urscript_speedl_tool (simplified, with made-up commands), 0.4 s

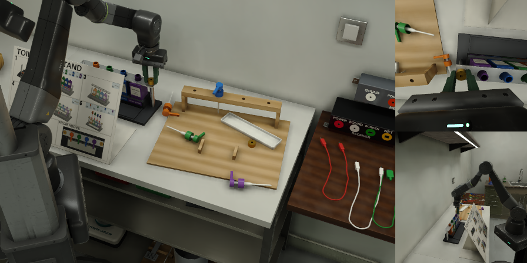R -154 1112 1488, 0 100 0, -97 0 25, 24. Base. Camera 2095, 1 67 74, 100 -1 0

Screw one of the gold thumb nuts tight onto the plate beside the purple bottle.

speedl(in_tool([0.000, -0.001, 0.002, 0.01, -0.02, -0.17]), a=5)
rq_move(170)
set_base([0.000, 0.000, 0.000])
